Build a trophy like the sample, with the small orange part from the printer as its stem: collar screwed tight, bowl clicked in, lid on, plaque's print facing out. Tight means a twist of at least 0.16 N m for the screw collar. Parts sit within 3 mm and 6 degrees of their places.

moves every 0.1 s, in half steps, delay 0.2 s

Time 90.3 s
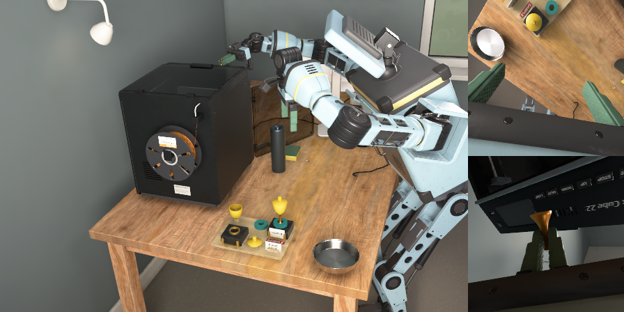C528 R477652770427517433568500426009e593659803 L537667627501600500486500599110e574646569

R505414429487490510500
R507418420489490512500e486470485
R510428413490490510500e486472485
R512438407491492508500
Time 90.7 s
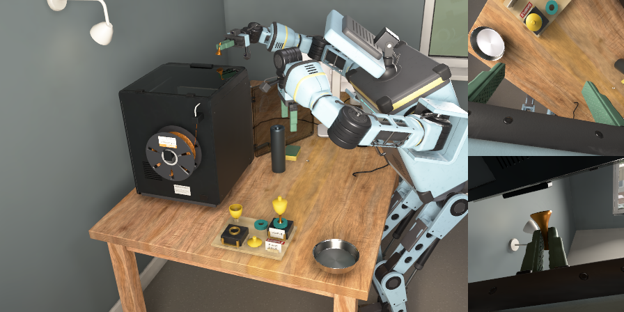C528 R477633758431506428572499431009e589654800 L537667627501600500486500599110e574646569

R514452401492492507500
R517460400494492505500
R519468397495492504500
R522478394495494504500
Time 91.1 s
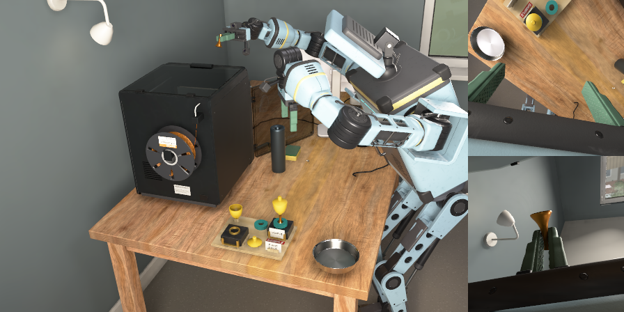C528 R480620738436497423577500436009e586649796 L537667627501600500486500599110e574646569

R523492392496494502500
R524502394
R524512391500496500500
R524518394503496500500
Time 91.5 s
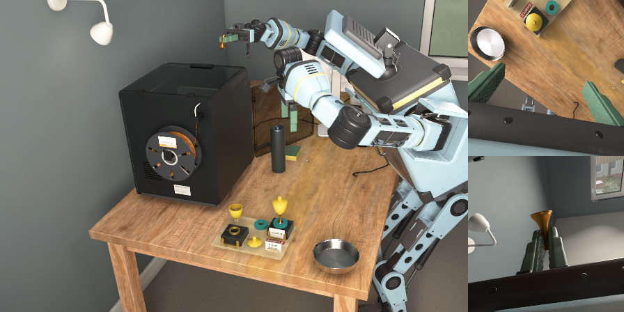C528 R485615711441492420580500440009e582645792 L537667627501600500486500599110e574646569

R523528395504494498500
R522536400505494496500
R518548402506496495500
R519554404506496495500
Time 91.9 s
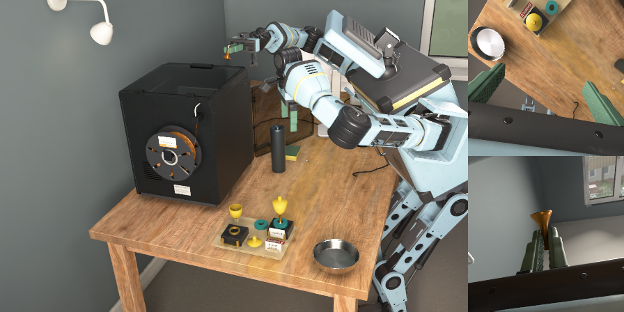C528 R489620688443495418582500443009e577640786 L537667627501600500486500599110e574646569

R516564408509496494500
R511570411509496494500
R508576416510494493500
R506582422513494492500
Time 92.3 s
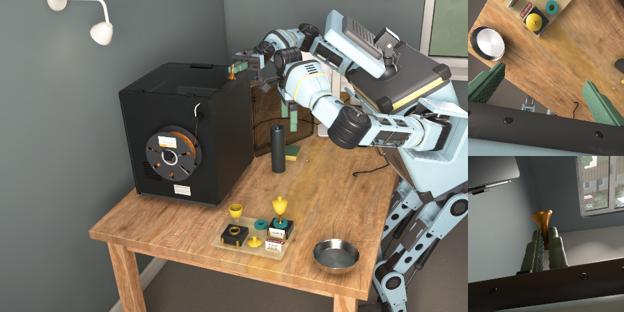C528 R493633667446502416584500446009e571635777 L537667627501600500486500599110e574646569

R504586428513496492500
R503590432513496492500
R501594436513496492500
R498596439513496492500
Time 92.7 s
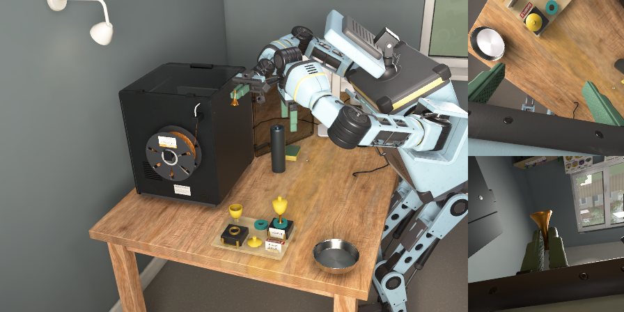C528 R493652650449513415586500449009e562634764 L537667627501600500486500599110e574646569

R496596445512496494500
R497598448512498494500
R497600450511498496500
R496602452509500494500
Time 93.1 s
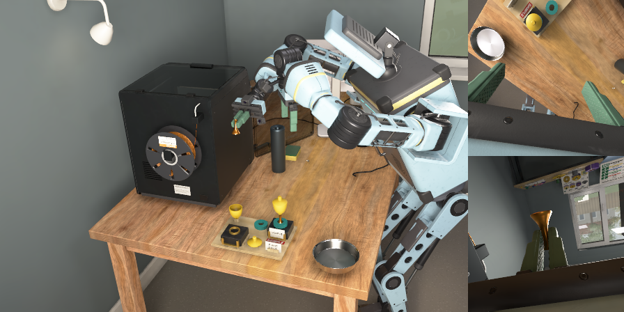C528 R492673637453524415587500451009e554640752 L537667627501600500486500599110e574646569

R493606455509500494500
R494604458508500496500
R494604461507502498500e483560445
R494604461505502496500e487564443
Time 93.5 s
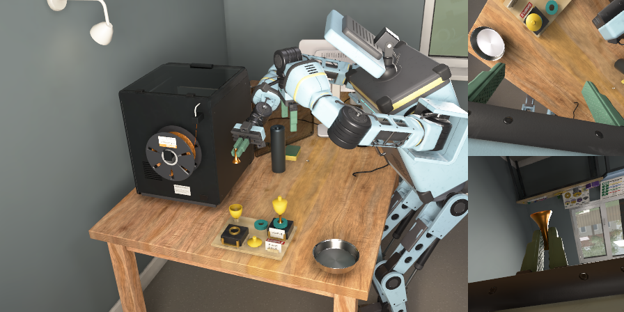C528 R491696627455532417588500452009e548650739 L537667627501600500486500599110e574646569

R495600464505502496500
R494596468505502496500
R493586472504502498500
R495580476503502500500
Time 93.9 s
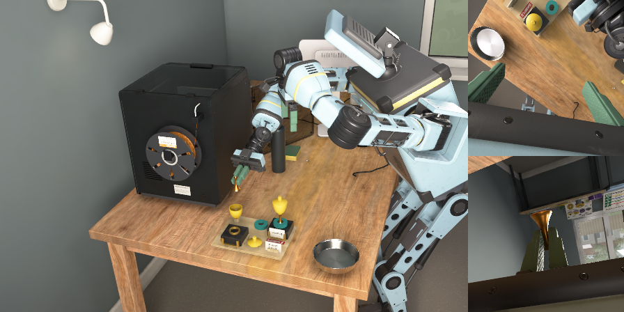C528 R490718618455536419587500451009e545665728 L537667627501600500486500599110e574646569

R497574478503504500500
R497566480
R495556484503502500500
R497550488
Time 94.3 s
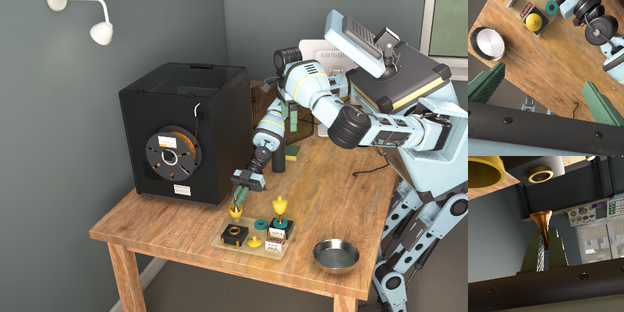C528 R488735612454538420587500450009e546680719 L537667627501600500486500599110e574646569

R498534489501502498500
R499524494
R500510497
hold
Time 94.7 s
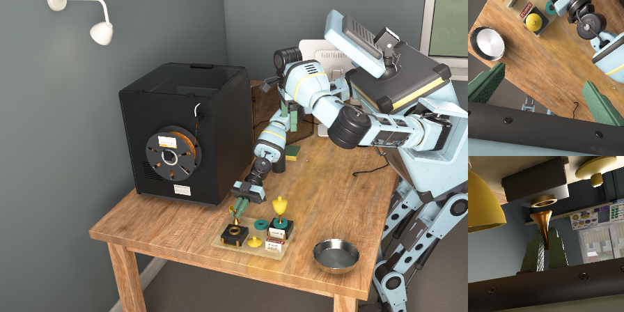C528 R487744609453540421586500449009e548690714 L537667627501600500486500599110e574646569

hold
hold
R498502496
R496504489
R494506481
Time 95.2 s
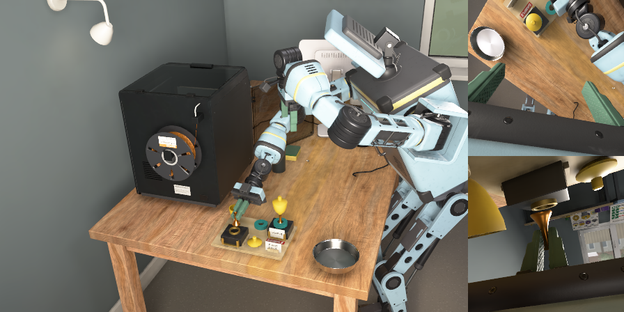C528 R487745609453540421586500449009e549691713 L537667627501600500486500599110e574646569

R494508478
R495506484
R497504488
hold
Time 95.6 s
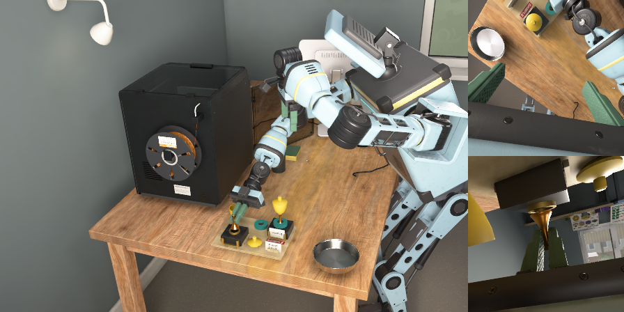C528 R486747605453540421586500449009e551694709 L537667627501600500486500599110e574646569

hold
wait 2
R500502500
hold
R500504497
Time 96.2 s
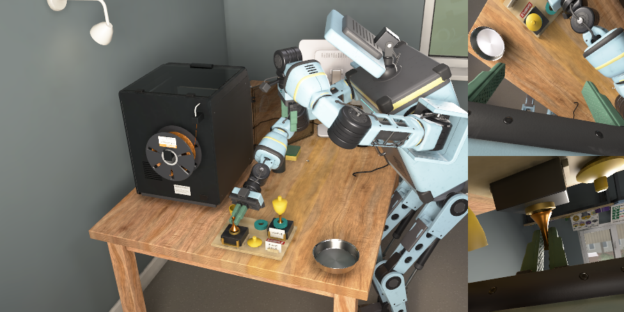C528 R486747604453539421586500449009e552695706 L537667627501600500486500599110e574646569

R500506497
R500510500
R500510503
R500508503
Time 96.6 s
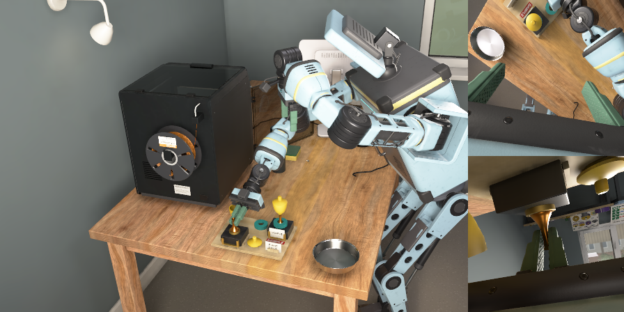C528 R486748603453539421586500449009e552696706 L537667627501600500486500599110e574646569

hold
hold
R500502500501500498525
hold
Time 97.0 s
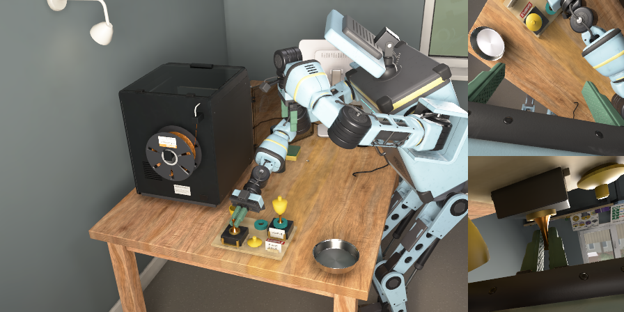C528 R486749604453539421586500449009e553698706 L537667627501600500486500599110e574646569

hold
hold
R500496503
R504492508499500502500
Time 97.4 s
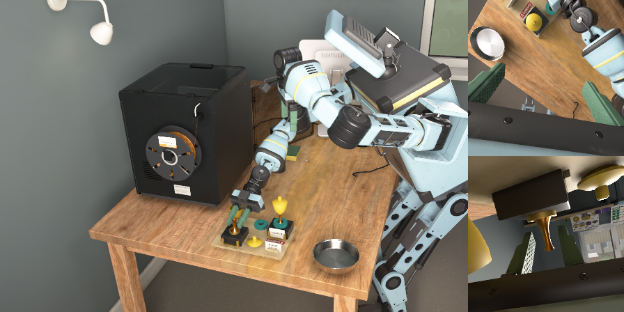C528 R486749604453540421586499449034e553697706 L537667627501600500486500599110e574646569

R510482520500500503500
R519472532499500504500
R522454544502498514500e472436561
R529438551507492528500e472420564
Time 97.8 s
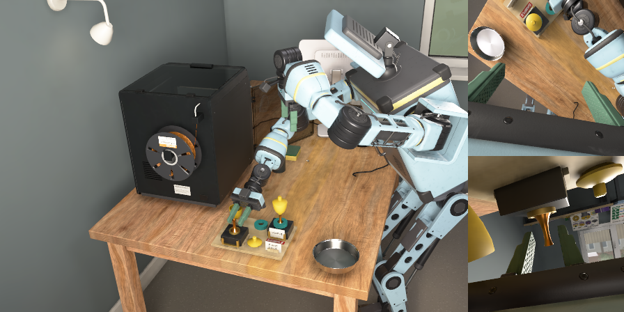C528 R487747606453539421586500449034e551694709 L537667627501600500486500599110e574646569

R529420554515488546500
R529414551523484562500
R526408549533482577500e497398540
R523410547541482583500e503414542
